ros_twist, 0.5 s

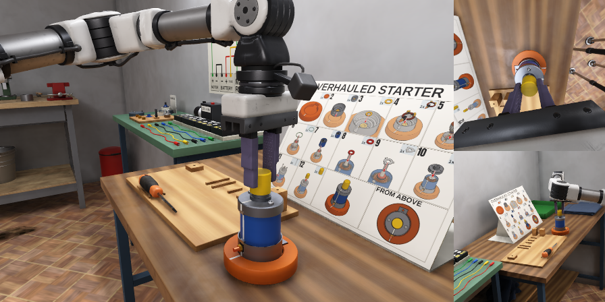R 609 -321 144, -1 0 -100, -99 15 1, 30. Camera 241 -568 298, 74 63 -25, 64 -77 -2

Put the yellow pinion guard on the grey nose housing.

twist: {linear: {x: 0.000, y: 0.000, z: -0.008}, angular: {x: 0.00, y: 0.00, z: 0.00}}
gripper: {position: 0.022}
